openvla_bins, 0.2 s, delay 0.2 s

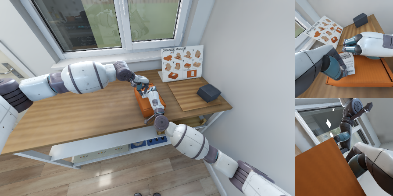R 50 -50 718, 13 -48 87, -32 -85 -42, 9, tips 23 36 153, 24 76 155, 9 54 92. L -33 -42 731, 1 67 74, -75 49 -44, 0, tips 23 -45 153, 25 -72 155, 9 -54 93. Base. Head 0 48. Camera 622, 0 -67 -74

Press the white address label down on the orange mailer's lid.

133 133 114 129 127 133 45 129 122 128 128 134 128 128 128 128 128 128 128 128 128 128 0 127 128 128 128 128 128 128 128 128 128 128 128 128 128
